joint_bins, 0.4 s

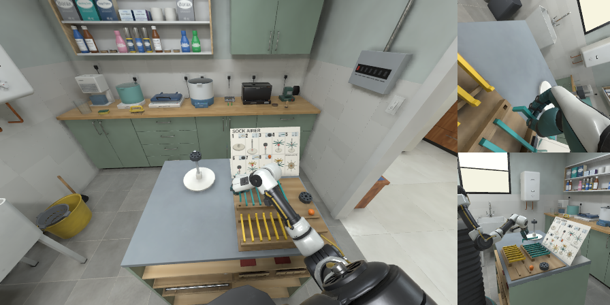R joints 8 30 110 52 -77 -62, 481 -295 89, 37 -16 -91, 38 92 0, 4, tips 15 38 125, 24 56 126, 7 57 126, -10 40 59, -21 39 54. Torso joints 455. Base. Camera 69 -42 692, 72 -34 -60, -43 -90 0

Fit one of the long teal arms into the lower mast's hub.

167 143 112 142 110 139 0 128 128 128 128 128 128 128 128 128 128 128 128 128 129 127 128 128 128 128
